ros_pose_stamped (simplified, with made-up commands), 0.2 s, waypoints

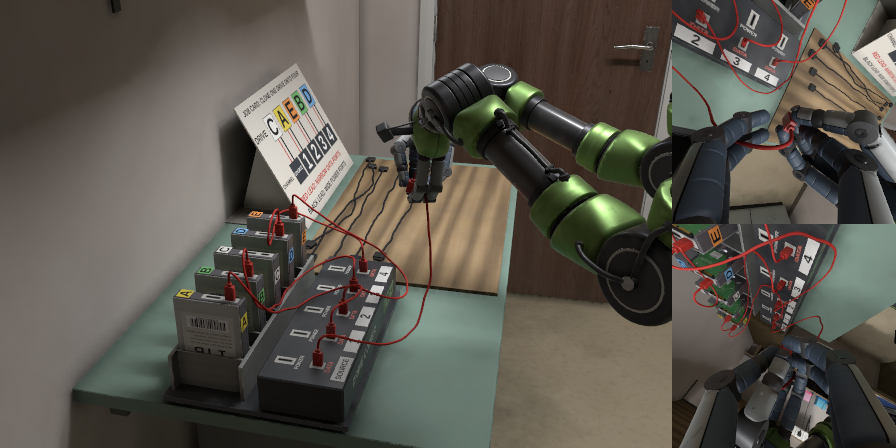R 494 -223 241, 23 72 -66, -83 -21 -52, 5, tips 0 -12 145, 12 8 146, -12 12 146. L 483 -208 245, 21 -32 -92, 35 -86 38, 32, tips 0 25 146, 12 -24 147, -12 -23 147. Base. Camera 314 878 690, 25 -87 -43, -96 -26 -2
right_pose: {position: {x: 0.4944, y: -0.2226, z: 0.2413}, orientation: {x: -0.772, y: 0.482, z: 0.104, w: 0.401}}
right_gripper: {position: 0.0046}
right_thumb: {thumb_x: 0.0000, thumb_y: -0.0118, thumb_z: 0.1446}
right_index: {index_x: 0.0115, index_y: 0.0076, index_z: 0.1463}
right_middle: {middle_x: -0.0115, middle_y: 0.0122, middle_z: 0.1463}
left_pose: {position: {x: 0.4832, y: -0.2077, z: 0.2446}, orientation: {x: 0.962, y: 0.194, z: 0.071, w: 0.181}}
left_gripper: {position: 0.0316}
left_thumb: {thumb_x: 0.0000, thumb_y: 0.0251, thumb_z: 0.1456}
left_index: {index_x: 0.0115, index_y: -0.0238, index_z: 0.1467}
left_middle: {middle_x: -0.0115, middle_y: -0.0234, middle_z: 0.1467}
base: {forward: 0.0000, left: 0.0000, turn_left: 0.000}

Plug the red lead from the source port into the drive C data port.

right_pose: {position: {x: 0.4945, y: -0.2227, z: 0.2413}, orientation: {x: -0.772, y: 0.482, z: 0.104, w: 0.400}}
right_gripper: {position: 0.0000}
right_thumb: {thumb_x: 0.0000, thumb_y: -0.0072, thumb_z: 0.1428}
right_index: {index_x: 0.0115, index_y: 0.0083, index_z: 0.1469}
right_middle: {middle_x: -0.0115, middle_y: 0.0046, middle_z: 0.1431}
left_pose: {position: {x: 0.4833, y: -0.2077, z: 0.2446}, orientation: {x: 0.961, y: 0.194, z: 0.071, w: 0.181}}
left_gripper: {position: 0.0319}
left_thumb: {thumb_x: 0.0000, thumb_y: 0.0252, thumb_z: 0.1459}
left_index: {index_x: 0.0115, index_y: -0.0241, index_z: 0.1467}
left_middle: {middle_x: -0.0115, middle_y: -0.0241, middle_z: 0.1468}
base: {forward: -0.0001, left: 0.0001, turn_left: 0.000}
